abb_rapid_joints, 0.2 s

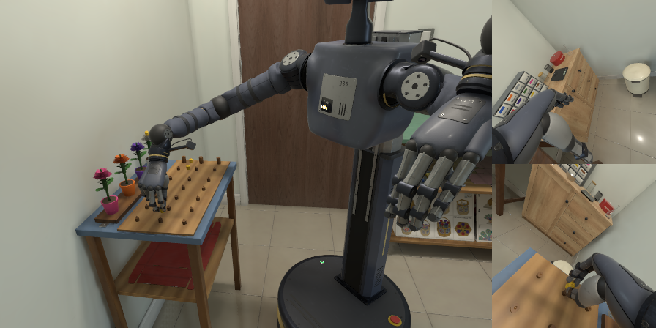R joints 51 46 -56 82 81 -54 -28, 607 -226 69, 3 3 -100, 64 77 4, 6, tips 15 36 124, 24 57 126, 5 57 125, -10 41 57, -22 41 52. L joints 18 74 23 117 78 -100 21, 423 440 360, 0 0 -100, -100 0 0, 96, tips 15 12 123, 21 -106 124, 4 -106 125, -13 -107 122, -28 -104 102. Torso joints 673. Base. Camera 803 624 588, -46 -78 -43, -85 53 -5
T_ROB_R: MoveAbsJ [51.2,46.0,-56.4,81.8,81.1,-53.8,-28.1], vmax, fine, tool0;
T_ROB_R: g_MoveTo 6.2;
T_ROB_R: Set_thumb [14.8,35.8,124.1];
T_ROB_R: Set_index [24.1,56.7,125.5];
T_ROB_R: Set_middle [5.3,57.2,124.7];
T_ROB_R: Set_ring [-9.6,41.2,56.8];
T_ROB_R: Set_little [-21.6,41.0,51.7];
T_ROB_L: MoveAbsJ [17.7,74.0,23.3,117.4,78.0,-99.7,20.5], vmax, fine, tool0;
T_ROB_L: g_MoveTo 96.0;
T_ROB_L: Set_thumb [15.0,12.0,123.1];
T_ROB_L: Set_index [21.1,-105.7,124.2];
T_ROB_L: Set_middle [4.0,-106.2,125.3];
T_ROB_L: Set_ring [-12.6,-106.9,121.5];
T_ROB_L: Set_little [-28.2,-104.4,102.2];
Set_torso [673.4];
Set_base [0.0,0.0,0.0];

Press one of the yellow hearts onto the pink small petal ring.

T_ROB_R: MoveAbsJ [53.5,50.0,-55.8,90.9,70.7,-55.6,-5.4], vmax, fine, tool0;
T_ROB_R: g_MoveTo 0.0;
T_ROB_R: Set_thumb [17.8,57.5,115.9];
T_ROB_R: Set_index [21.2,44.2,120.6];
T_ROB_R: Set_middle [5.2,47.6,120.1];
T_ROB_R: Set_ring [-10.1,42.5,55.7];
T_ROB_R: Set_little [-21.5,41.6,51.1];
T_ROB_L: MoveAbsJ [17.6,73.9,23.5,117.4,77.9,-99.8,20.5], vmax, fine, tool0;
Set_base [0.0,-0.1,0.0];
